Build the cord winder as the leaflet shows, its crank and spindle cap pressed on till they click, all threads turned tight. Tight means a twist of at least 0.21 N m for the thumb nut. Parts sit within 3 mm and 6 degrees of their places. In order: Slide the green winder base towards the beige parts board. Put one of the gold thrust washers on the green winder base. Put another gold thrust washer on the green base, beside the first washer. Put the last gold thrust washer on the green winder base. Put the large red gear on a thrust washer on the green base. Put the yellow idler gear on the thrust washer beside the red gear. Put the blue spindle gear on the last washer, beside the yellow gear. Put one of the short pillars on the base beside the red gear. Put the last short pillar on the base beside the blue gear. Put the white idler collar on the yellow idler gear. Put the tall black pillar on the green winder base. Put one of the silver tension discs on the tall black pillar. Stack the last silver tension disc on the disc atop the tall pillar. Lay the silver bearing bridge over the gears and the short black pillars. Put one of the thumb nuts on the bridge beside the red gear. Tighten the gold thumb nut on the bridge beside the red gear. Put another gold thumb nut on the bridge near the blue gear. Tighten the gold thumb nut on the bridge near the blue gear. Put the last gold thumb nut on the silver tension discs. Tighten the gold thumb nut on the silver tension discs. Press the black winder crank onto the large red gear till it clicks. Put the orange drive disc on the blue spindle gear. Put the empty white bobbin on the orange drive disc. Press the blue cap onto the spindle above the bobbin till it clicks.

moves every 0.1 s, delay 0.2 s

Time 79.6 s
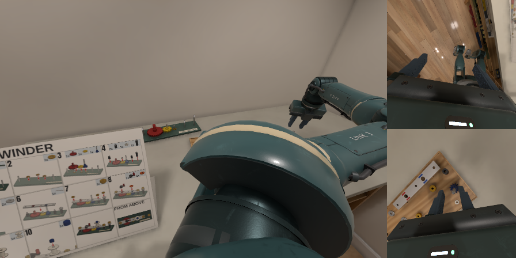C535 R621596393510595529594500466035e594540306 L407543193500600500542500591110e440499126 E434534

hold
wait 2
R501504498e501507499
R501510496e501507495
R501517497e501508496
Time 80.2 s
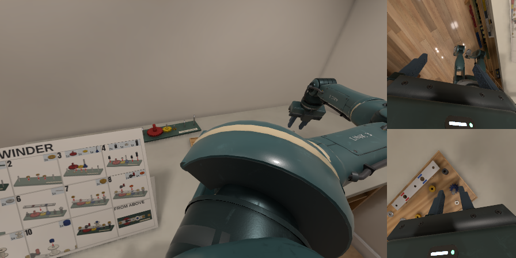C535 R621597393511595529594500466035e595542306 L407543193500600500542500591110e440499126 E434534

R501523498e500512499
R500527500
R500529500
R500527501
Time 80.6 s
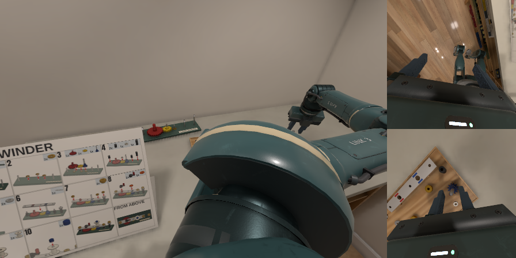C535 R621607392510595529594500466035e595546305 L407542193500600500542500591110e440498126 E434534

R501524501501501500493
R500518500
R500512499500500500478
hold
